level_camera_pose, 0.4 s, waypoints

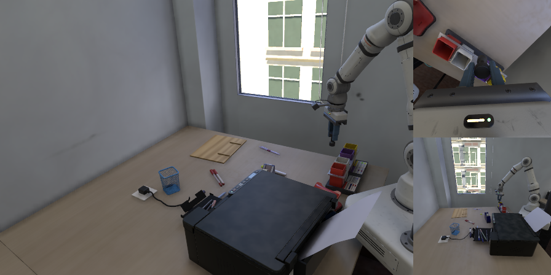R 485 596 1175, -1 100 1, -9 -1 100, 29. Base. Camera 785, -4 43 90, 100 9 0
R621649544499600501491499600029 B500500500

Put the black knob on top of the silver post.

R633655537500600500459500591025
